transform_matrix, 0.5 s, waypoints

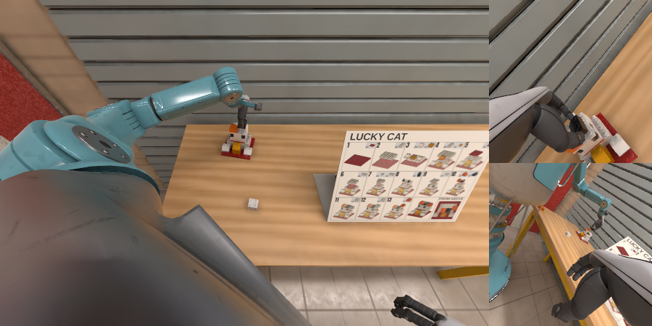R 343 -230 80, 3 17 -98, 17 97 17, 60, tips 15 10 125, 21 84 126, 4 85 125. L 503 441 148, 0 0 -100, -84 -54 0, 16, tips 16 -25 124, 15 -67 125, 7 -45 63. Base. Head 45 52. Camera 125 53 585, 43 43 -79, 71 -71 0
right matrix: -0.985 0.170 0.032 0.343 0.173 0.970 0.170 -0.230 -0.002 0.173 -0.985 0.080; gripper: 0.060; thumb: 0.015 0.010 0.125; index: 0.021 0.084 0.126; middle: 0.004 0.085 0.125
left matrix: 0.544 -0.839 -0.002 0.503 -0.839 -0.544 0.000 0.441 -0.001 0.002 -1.000 0.148; gripper: 0.016; thumb: 0.016 -0.025 0.124; index: 0.015 -0.067 0.125; middle: 0.007 -0.045 0.063
base: 0.000 0.000 0.000
head: 0.786 0.908

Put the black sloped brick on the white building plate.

right thumb: 0.015 0.010 0.124; middle: 0.004 0.084 0.125
left matrix: 0.537 -0.843 -0.003 0.505 -0.843 -0.537 0.000 0.442 -0.002 0.003 -1.000 0.141; gripper: 0.001; thumb: 0.016 -0.034 0.122; index: 0.016 -0.058 0.123; middle: 0.007 -0.044 0.063
head: 0.777 0.909
